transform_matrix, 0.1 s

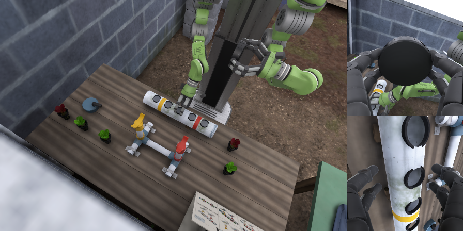R 463 -93 883, 52 -1 -86, 86 -2 52, 91, tips 19 -54 147, 18 54 147, -18 53 147, -18 -53 147. L 405 56 1315, 0 -100 0, -96 0 26, 75, tips 19 46 146, 18 -45 147, -18 -45 147, -18 45 146. Base. Camera 1032 66 1825, -46 -16 -87, -46 88 8
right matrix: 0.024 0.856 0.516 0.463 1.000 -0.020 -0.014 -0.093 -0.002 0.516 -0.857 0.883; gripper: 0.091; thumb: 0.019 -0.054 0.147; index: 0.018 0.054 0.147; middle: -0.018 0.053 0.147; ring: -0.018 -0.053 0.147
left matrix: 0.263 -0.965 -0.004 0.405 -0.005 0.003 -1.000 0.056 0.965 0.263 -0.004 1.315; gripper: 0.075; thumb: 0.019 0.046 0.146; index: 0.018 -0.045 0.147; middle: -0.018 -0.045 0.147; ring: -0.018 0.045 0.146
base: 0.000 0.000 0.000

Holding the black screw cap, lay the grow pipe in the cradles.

right matrix: 0.023 0.855 0.518 0.474 1.000 -0.019 -0.012 -0.094 0.000 0.519 -0.855 0.861; gripper: 0.097; thumb: 0.019 -0.056 0.146; index: 0.018 0.057 0.147; middle: -0.018 0.056 0.147; ring: -0.018 -0.056 0.147
left matrix: 0.262 -0.965 -0.005 0.405 -0.005 0.003 -1.000 0.056 0.965 0.262 -0.004 1.315; gripper: 0.060; thumb: 0.018 0.022 0.143; index: 0.020 -0.008 0.139; middle: -0.016 -0.008 0.139; ring: -0.016 0.008 0.138
